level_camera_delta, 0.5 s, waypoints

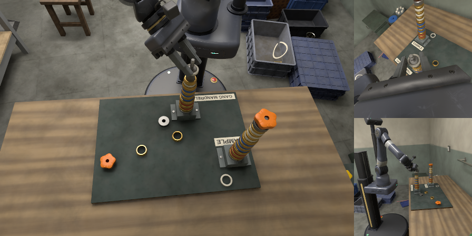R 56 424 379, 65 65 -40, -51 -2 -86, 34. Base. Camera 674, 4 88 47, 100 -4 0

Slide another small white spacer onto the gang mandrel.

R499529500500500500489 B501499500
